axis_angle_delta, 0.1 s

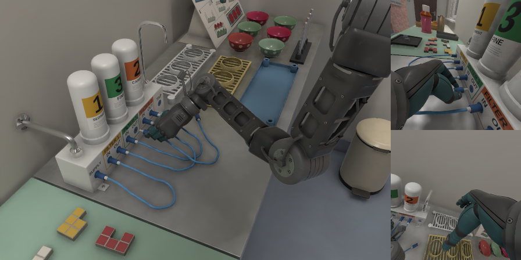R 461 -33 406, 8 5 -100, 96 -26 7, 96, tips 15 -12 123, 21 106 124, 4 106 125, -13 107 122. L 536 206 56, 71 4 -70, 6 -100 1, 4, tips 16 -33 124, 16 -58 125, 7 -45 63, -10 -43 56. Base. Camera 94 859 737, 31 -69 -65, -91 -41 0

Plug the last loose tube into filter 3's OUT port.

left gripper: 0.0; thumb: 0.1 -1.4 -0.4; index: 0.3 1.4 -0.5; ring: 0.0 0.1 0.0
base: 0.0 0.0 0.0
